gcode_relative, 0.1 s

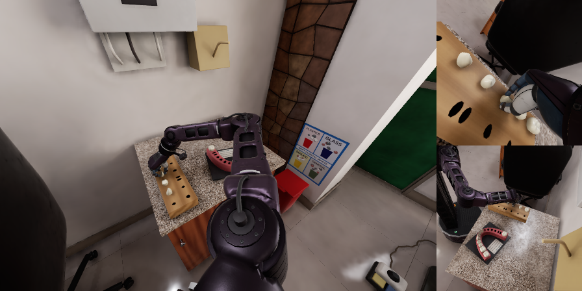R 457 -374 56, 10 -10 -99, 60 80 -3, 6, tips 13 26 105, 13 53 105, 5 37 62, -8 33 56, -18 33 50. Base. Head -69 39. Camera 82 -83 542, 28 -72 -63, -93 -37 0

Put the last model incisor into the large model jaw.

G91 G1 X0.0 Y0.0 Z0.0 A0.0 B0.0 C0.0 S0.4
M100 (thumb) 0.0 -3.0 0.0
M100 (index) -0.9 2.0 -0.4
